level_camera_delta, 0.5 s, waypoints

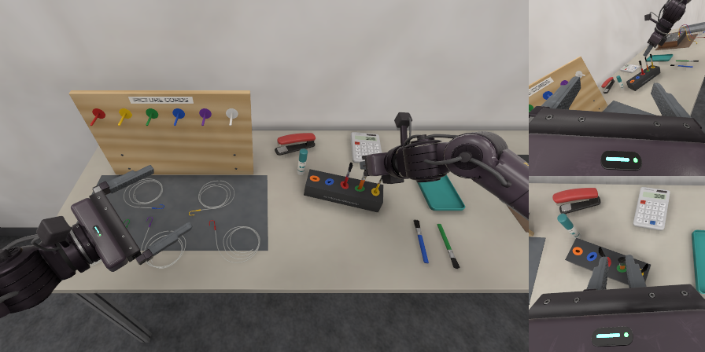R 271 509 500, -9 74 67, 99 -1 15, 26. L -169 381 289, 73 7 68, 59 42 -69, 110. Camera 676, 0 74 67, 100 0 0

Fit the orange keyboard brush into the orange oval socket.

R511508495499500501500 L500500500
